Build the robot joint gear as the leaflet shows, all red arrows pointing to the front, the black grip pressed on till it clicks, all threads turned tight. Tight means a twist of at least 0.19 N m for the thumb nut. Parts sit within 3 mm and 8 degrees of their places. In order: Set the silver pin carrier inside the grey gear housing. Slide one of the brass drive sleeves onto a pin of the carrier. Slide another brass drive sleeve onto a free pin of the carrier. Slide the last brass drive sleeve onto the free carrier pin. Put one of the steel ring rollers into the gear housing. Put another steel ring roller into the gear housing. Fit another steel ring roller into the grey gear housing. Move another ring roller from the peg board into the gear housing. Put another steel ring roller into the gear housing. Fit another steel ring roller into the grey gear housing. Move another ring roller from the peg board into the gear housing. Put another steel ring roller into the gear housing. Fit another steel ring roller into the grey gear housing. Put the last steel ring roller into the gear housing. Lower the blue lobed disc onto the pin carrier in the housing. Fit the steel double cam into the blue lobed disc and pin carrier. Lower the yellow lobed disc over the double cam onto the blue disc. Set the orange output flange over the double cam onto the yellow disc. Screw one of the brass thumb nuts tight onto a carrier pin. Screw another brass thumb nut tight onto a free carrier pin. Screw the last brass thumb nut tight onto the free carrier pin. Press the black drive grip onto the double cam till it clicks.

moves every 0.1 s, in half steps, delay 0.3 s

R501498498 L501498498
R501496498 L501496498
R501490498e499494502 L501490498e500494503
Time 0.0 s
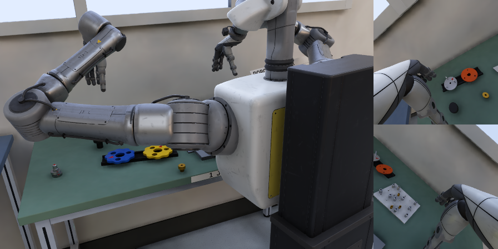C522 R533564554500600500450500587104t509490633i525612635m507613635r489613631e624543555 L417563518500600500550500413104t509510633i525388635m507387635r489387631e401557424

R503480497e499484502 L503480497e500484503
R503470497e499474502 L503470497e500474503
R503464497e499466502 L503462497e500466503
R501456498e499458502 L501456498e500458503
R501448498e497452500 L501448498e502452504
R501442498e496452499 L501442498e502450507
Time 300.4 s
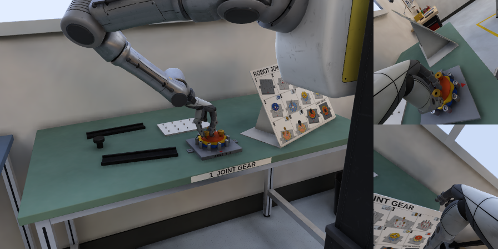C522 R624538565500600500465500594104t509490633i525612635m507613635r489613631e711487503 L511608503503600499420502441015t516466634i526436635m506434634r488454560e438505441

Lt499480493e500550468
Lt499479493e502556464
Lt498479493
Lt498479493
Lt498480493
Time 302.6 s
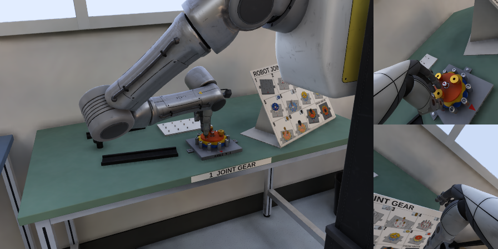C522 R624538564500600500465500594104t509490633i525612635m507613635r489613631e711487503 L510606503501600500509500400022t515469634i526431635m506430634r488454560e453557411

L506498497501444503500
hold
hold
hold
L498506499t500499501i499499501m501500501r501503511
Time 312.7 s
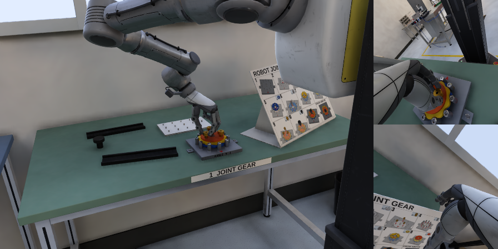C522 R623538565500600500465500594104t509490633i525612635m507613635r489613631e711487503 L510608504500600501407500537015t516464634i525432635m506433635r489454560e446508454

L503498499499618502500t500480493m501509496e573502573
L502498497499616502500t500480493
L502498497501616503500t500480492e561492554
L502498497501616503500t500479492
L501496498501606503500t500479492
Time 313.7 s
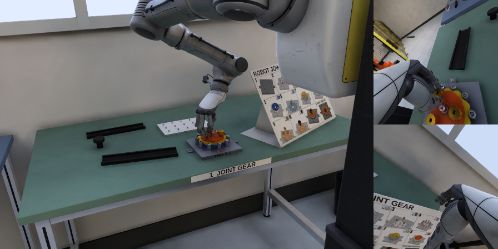C522 R624538565500600500465500594104t509490633i525612635m507613635r489613631e711487503 L511608504500600500562500579015t516464634i525432635m507433635r489454560e472507481

Lt499480493
Lt499486496i499508498m500507498
L498496499t500496499i500502499m500502499
L498496499500498500500t500501500i500499500m500499500
L499494497
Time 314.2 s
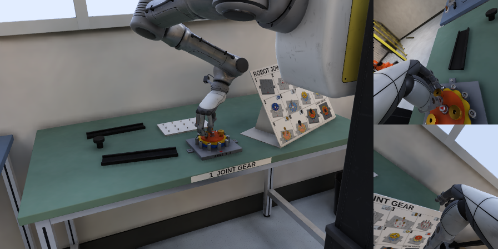C522 R624538565500600500465500594104t509490633i525612635m507613635r489613631e711487503 L511608504500600500562500579015t516464634i525432635m507433635r489454560e472507482

L499492497500488500500t500501500i499499500
L498492499500448500500m500500499
L497494498501406498500t500502500i500498500m500498500e476506481
L497496498501386498500m500498500
L497498498501384498500m500499500r500500501
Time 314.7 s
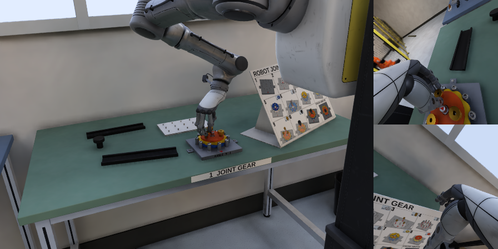C522 R624538565500600500465500594104t509490633i525612635m507613635r489613631e711487503 L511607504500600500555500583020t516466634i525430635m507431635r489454560e472507481

L496500495499384497500t500502500i500501500r500502505e446510450
L496500495499382497500i500501500r500501506
L498498496501382498500r500501506
L499498495501384498500r500501506e437496426
L496498495501384498500
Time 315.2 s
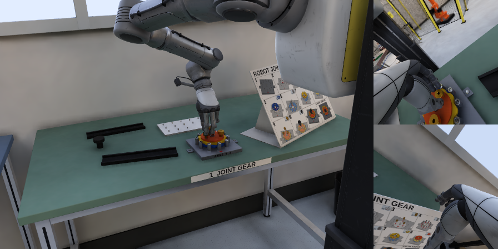C522 R624538565500600500465500594104t509490633i525612635m507613635r489613631e711487503 L510606504499600500459499591023t515469634i525429635m507429635r489455563e461509472

L497500494501388498500r500501503e447480428
L499498495502404497500
L499498495502422497500e474470462
L498500496503430499500
L499500497503436499500e486486476
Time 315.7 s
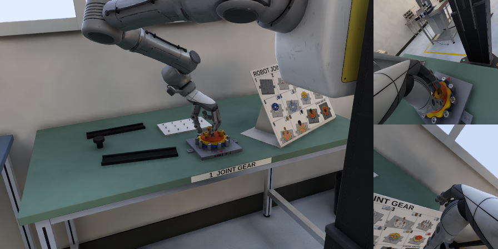C522 R624538565500600500465500594104t509490633i525612635m507613635r489613631e712487503 L510606504498600500401498512024t515469634i525429635m507429635r489457571e445506454

L506498494502442497500e474544437
L506498490502446497500e470592404
L501498491503444499500
L500500493503434499500
L503502495503414499500
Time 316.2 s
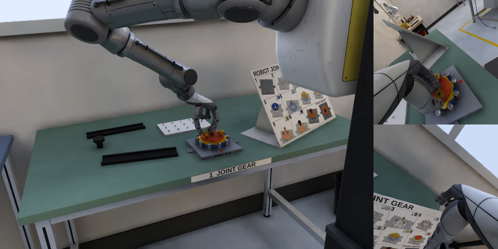C522 R624538565500600500465500594104t509490633i525612635m507613635r489613631e711487503 L510606504499600499411499455024t515469634i525429635m507429635r489457571e439503444

L504500498503396499500
L501498498503386502500
L501498498503382502500e576638468
L503500499503382502500
L503500499503382502500
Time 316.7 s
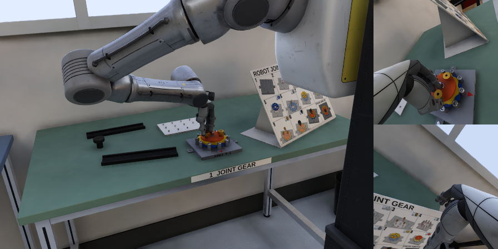C522 R623538564500600500465500594104t509490633i525612635m507613635r489613631e711487503 L510606503500600499465499406024t515470634i525429635m507429635r489457571e440535419

L504500498501382503500e620610540
L505498496501400503500
L505498496500444504500
hold
L499498497499498502500
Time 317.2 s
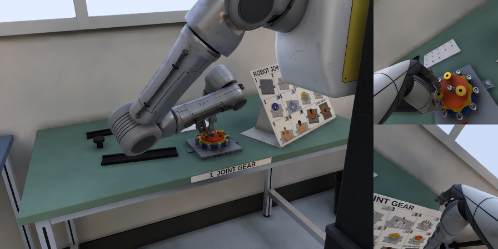C522 R624538565500600500465500594104t509490633i525612635m507613635r489613631e711487503 L511606503502600500564499423024t515469634i525429635m507429635r489457571e464567417

hold
hold
L499504497t500498500i500503500m500502500
L499508497t501496500i500505500m500505500
L499508497500504500500i500505500
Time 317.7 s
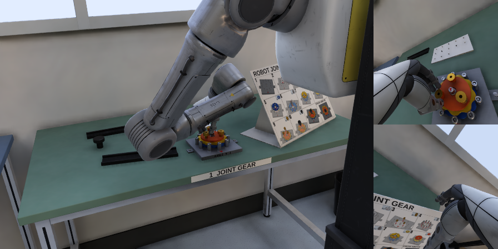C522 R623538565500600500465500594104t509490633i525612635m507613635r489613631e711487503 L511606503500600500575500433024t515470634i525429635m507429635r489457571e472573421

L499502497500516500500t500501500i500501500m499500500
L498500496500554500500t500493498i499504498m499503498r500500499e435456481
L498500496500592500500t501484495i499508497m500507497r500500497
L496498495501612498500t502479493i499510497m500510496e385394468
L495498497501616498500t502480493r500500497
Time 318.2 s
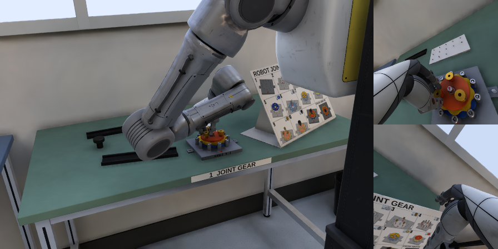C522 R624538565500600500465500594104t509490633i525612635m507613635r489613631e711487503 L511607503500600500568500427020t516467634i526432636m507431635r489457571e471572420

L495498497499616497500t502480493i498510497m499510496r500500497
L497498498499616497500t501480493r500500497e423364529
L497498498500610496500t501481493r500500497
L497498498500604496500t501480493r500499497
L497496501499584497500t501480494r500499497
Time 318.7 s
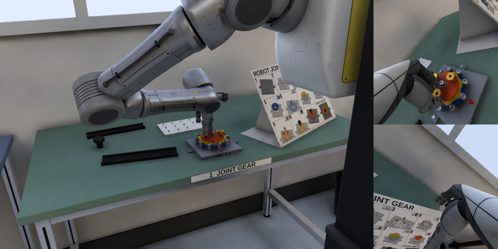C522 R624538564500600500465500594104t509490633i525612635m507613635r489613631e711487503 L511608503498600499474499403015t516464633i526434635m506433635r489457566e446547415

L497496501499562497500t501480494
L497496501498550499500t501480493r500499498e516386604
L497498501498548499500t501480493e531384613
L495498501499546502500t501480493r500499499e538412598
L496498502501554503500t501480493r499498499e525482552
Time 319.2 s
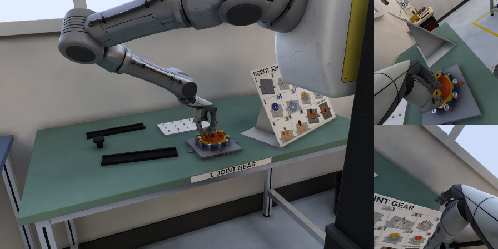C522 R623538565500600500465500594104t509490633i525612635m507613635r489613631e711487503 L510608503500600501414500448015t516465634i525434635m506433634r489456562e437514434

L499498502499566502500t501481493i498512496
L500496500498576499500t500481494
L500498500498588499500t500481493
L502498501497604501500t500481493e548532565
L503498502499614502500t500482493
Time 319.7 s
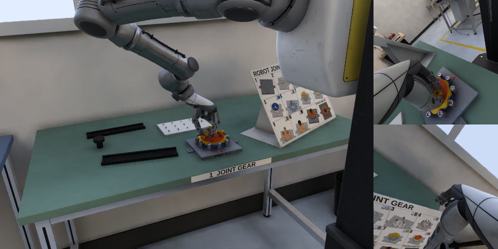C522 R624538565500600500465500594104t509490633i525612635m507613635r489613631e711487503 L510608503499600501400499496015t516464634i526433635m506433635r489453560e443501451

L503498502499616502500t500482493e571516585
L502496501499616502500t500481493
L503496499499616502500t500481493i498511496e574504575
L503498499499616502500t500481493m501510496
L503496499501618503500t500481493e563494555
